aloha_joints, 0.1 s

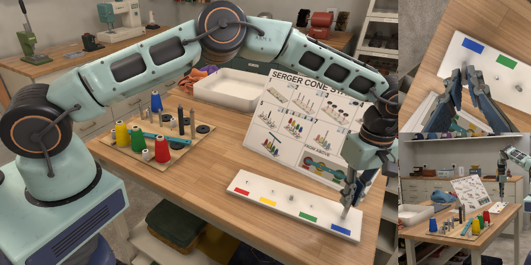R joints 34 66 -36 56 36 67 69, 454 -504 90, 0 0 -100, -71 71 0, 11. Torso joints 409. Base. Camera -137 -479 597, 67 50 -54, 58 -81 -3
[0.600, 1.160, -0.623, 0.977, 0.625, 1.168, 1.200, 0.08, 0.409, 0.000, 0.000, 0.000]

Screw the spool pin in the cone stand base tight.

[0.569, 1.179, -0.698, 0.983, 0.701, 1.183, 1.672, 0.05, 0.409, 0.000, 0.000, 0.000]
